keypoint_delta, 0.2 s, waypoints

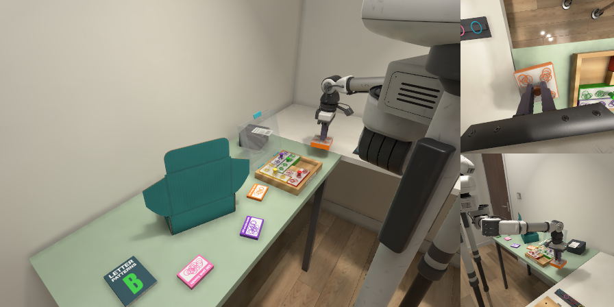R 394 499 998, 1 100 1, -52 1 -85, 15. Base. Camera 599, -1 50 87, 100 2 0

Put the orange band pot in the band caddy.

R486483483492500486506499511 B500500500
